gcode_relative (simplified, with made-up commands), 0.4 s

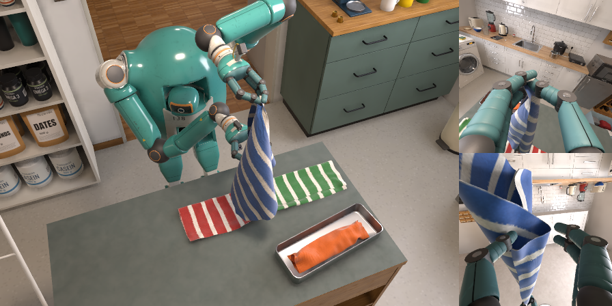R 513 121 1129, 98 21 -1, -21 98 0, 59, tips 0 -39 146, 12 38 146, -12 38 147. L 564 88 1412, 93 25 -27, 30 -94 15, 0, tips 0 -4 142, 12 -6 149, -12 -6 148. Base. Camera 1264 -240 2101, -62 22 -76, 34 94 -1

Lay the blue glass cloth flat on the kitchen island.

T1 G91 G1 X8.1 Y1.4 Z1.1 A0.0 B0.0 C0.0 S59.9
